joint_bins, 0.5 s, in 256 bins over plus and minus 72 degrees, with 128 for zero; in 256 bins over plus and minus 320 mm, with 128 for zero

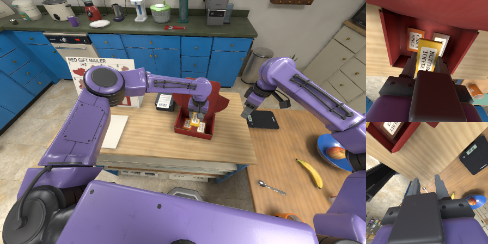R joints 87 49 103 99 -46 -126 38, 517 -217 215, 0 0 -100, 83 -56 1, 40. L joints 104 11 63 79 -47 -84 83, 526 9 107, -1 1 -100, -6 -100 -1, 49. Torso joints 830. Base. Head 10 56. Camera 121 12 654, 55 10 -83, 17 -98 0

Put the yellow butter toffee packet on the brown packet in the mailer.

128 128 128 128 128 128 128 108 127 122 128 121 130 128 128 116 128 128 128 128 128 128
